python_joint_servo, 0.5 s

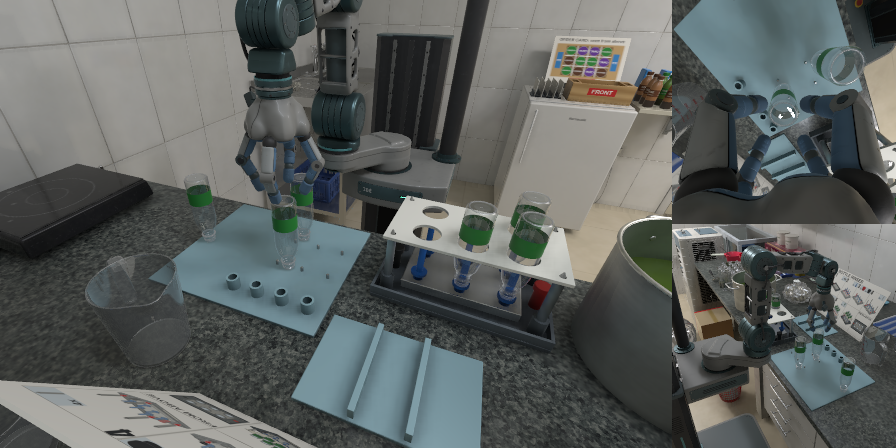R joints 36 -38 -3 112 0 71 -102, 498 -87 206, 0 0 -100, -24 97 0, 64, tips 0 -42 157, 41 0 157, 0 41 157, -41 0 157. Torso joints 579. Base. Camera 978 218 484, -78 -32 -55, -38 92 1
arm.servo_j([0.627, -0.659, -0.057, 1.950, -0.002, 1.248, -1.783])
arm.gripper.move(0.064)
arm.move_thumb(0.000, -0.042, 0.157)
arm.move_index(0.041, 0.000, 0.157)
arm.move_middle(0.000, 0.041, 0.157)
arm.move_ring(-0.041, 0.000, 0.157)
torso.move(0.579)
base.move(0.000, 0.000, 0.000)

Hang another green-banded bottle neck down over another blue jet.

arm.servo_j([0.671, -0.726, -0.004, 2.022, 0.001, 1.124, -1.763])
arm.move_middle(0.000, 0.042, 0.157)
